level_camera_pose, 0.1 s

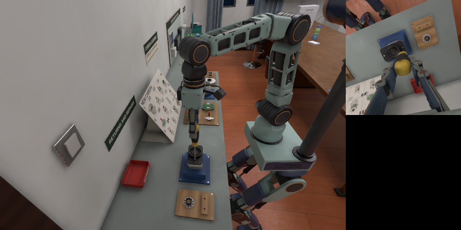R 45 434 470, 0 100 0, -26 0 -97, 31. Base. Camera 731, -4 61 79, 100 7 0
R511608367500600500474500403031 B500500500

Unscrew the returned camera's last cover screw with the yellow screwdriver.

R511609367500600500524500403000
